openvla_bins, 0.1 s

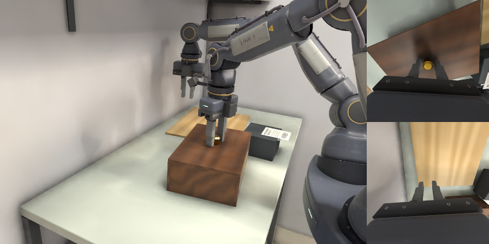R 16 -104 1055, -6 93 35, 95 16 -26, 21. L 88 47 764, -5 93 36, 68 -23 69, 36. Base. Camera 416, 5 -93 -35

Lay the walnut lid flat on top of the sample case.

128 128 128 128 128 128 50 131 119 122 128 128 128 83 128 128 128
